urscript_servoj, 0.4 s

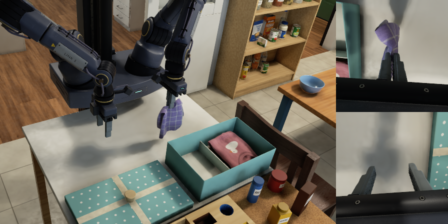R joints 33 36 48 122 -60 56 -35, 376 -187 152, -1 -1 -100, 100 1 -1, 60. L joints -10 32 15 115 -36 49 -34, 385 84 184, -1 0 -100, -100 -8 1, 3. Torso joints 563. Base. Camera 1280 -574 945, -66 48 -58, 53 84 10
servoj([0.5758, 0.6358, 0.8319, 2.1215, -1.0515, 0.9829, -0.6113]) # right
rq_move(117) # right
servoj([-0.1810, 0.5651, 0.2679, 1.9985, -0.6276, 0.8586, -0.5951]) # left
rq_move(249) # left
set_torso([0.563])
set_base([0.000, 0.000, 0.0000])

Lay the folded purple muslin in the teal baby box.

servoj([0.5788, 0.6282, 0.8349, 2.1305, -1.0511, 0.9785, -0.6078]) # right
servoj([-0.1848, 0.5574, 0.2685, 2.0077, -0.6292, 0.8549, -0.5885]) # left
rq_move(255) # left
set_base([0.072, 0.005, 0.0002])
